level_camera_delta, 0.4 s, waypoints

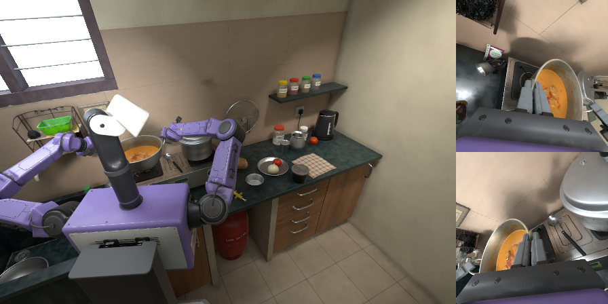R -380 595 1070, -53 53 66, 82 51 24, 7. L -700 598 977, 19 66 73, 82 -52 25, 7. Base. Camera 974, -3 55 83, 100 5 0

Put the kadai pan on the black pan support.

R498496506500500500493 L500496502501501501493
